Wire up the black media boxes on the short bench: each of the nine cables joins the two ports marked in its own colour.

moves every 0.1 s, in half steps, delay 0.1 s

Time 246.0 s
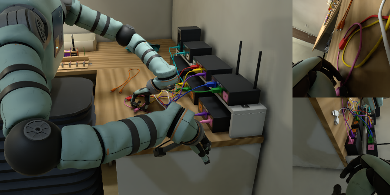C525 R537613398552585489521500598008t514525591i515554592m505537563e451562343 L487632503476595480584510447006t513474588i515446591m505463562e475564548

Lt502490497i502512495m500500497
Lt503489496i502513494m500500497
L496502502t503488496
L496498502m500500497
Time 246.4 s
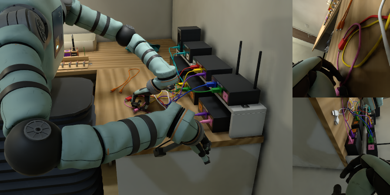C525 R538613399552585489521500598008t514525591i515554592m505537563e451562343 L487632503476595480584510447004t513473588i516448591m505463558e475564548

L498492503i501511494
L499482502t503489496m500500498
L497472501t502489496i501511495m500500498
L496466502t503488495m500500498
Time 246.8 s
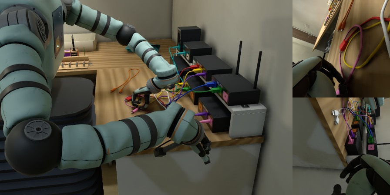C525 R538613399552585489521500598008t514525591i515554592m505537563e451562343 L487630503475595480584511447000t514471589i516452589m505463555e475562549

L496472502t502490496i501507498m500499498
L497486501i501508497
Lt499500503i499501503m500500509
Lt500498502
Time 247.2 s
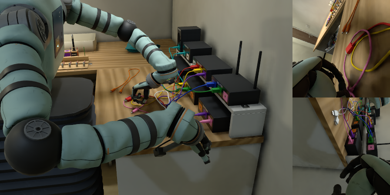C525 R538613399552585489521500598008t514525591i515554592m505537563e451562343 L487625503476595481584511447000t515465588i517457589m505463553e476559550

Lt500498499i499501500
Lt501495497i501505497m500500501
Lt500499498i500501498
Lt500506500i499493500m500500501
Lt500511501i498487501m500500501
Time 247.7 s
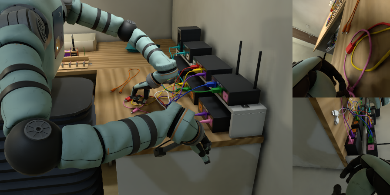C525 R538613399552585489521500598008t514525591i515554592m505537563e451562343 L487625503475595481584511447000t514465590i516457591m505464561e476559550

Lt500511502
Lt500507501
Lt500503500
hold
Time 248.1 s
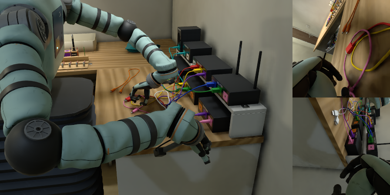C525 R538613399552585489521500598008t514525591i515554592m505537563e451562343 L487625503475595481584511447010t514476591i514445592m505463562e476559550

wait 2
L497494501
L496474500
L492458495501502498500
L482470484502506497500
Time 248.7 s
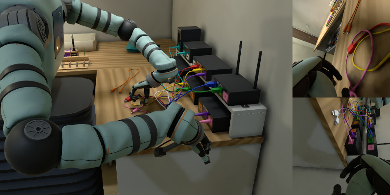C525 R538613399552585489521500598008t514525591i515554592m505537563e451562343 L487623503476595480584511447011t514477591i514444592m505463562e477557551

L477492476504508498500
L483512482
L494522494
L497516501
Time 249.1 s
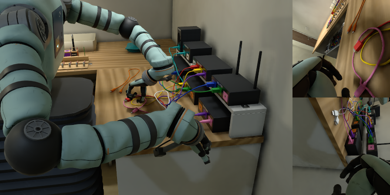C525 R538613398552585489521500598008t514525591i515554592m505537563e451562343 L484621499476596484582511443011t514477591i514444592m505463562e478556549

hold
hold
hold
L498514503500502500500
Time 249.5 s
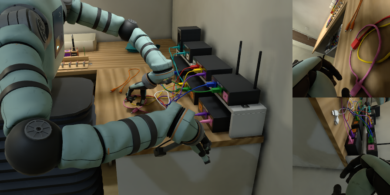C525 R538613399552585489520500598008t514525591i515554592m505537563e451562343 L483623499476596484582511443011t514477591i514444592m505463562e478558548

L500530504500504500500
L500532504498504499500
L498528503
L499522502501502498500
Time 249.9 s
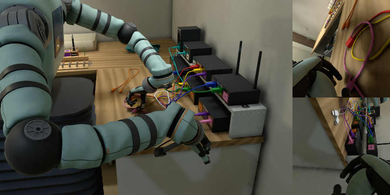C525 R538613399552585489521500598008t514525591i515554592m505537563e451562343 L484628499476596484581511442011t514477591i514444592m505463562e476562547

L499514502
L497506501
hold
Lt500502501
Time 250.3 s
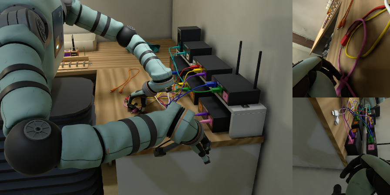C525 R538613398552585489521500598008t514525591i515554592m505537563e451562343 L484632499476596484580510441010t514476589i514444592m505463562e476564545

hold
Lt500499502i500503500
Lt501497502i501505500
Li501505500
Lt501497501i501505500
Li500505500
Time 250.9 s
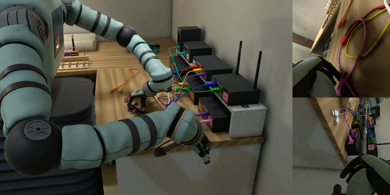C525 R538613398552585489521500598008t514525591i515554592m505537563e451562343 L484632499477596484580510441006t514475590i515448592m505463562e476564545

Lt500498501i500505500
Lt500500501i500501500
Lt501493497i502508495m500500499
Lt503484491i504516488m500500497
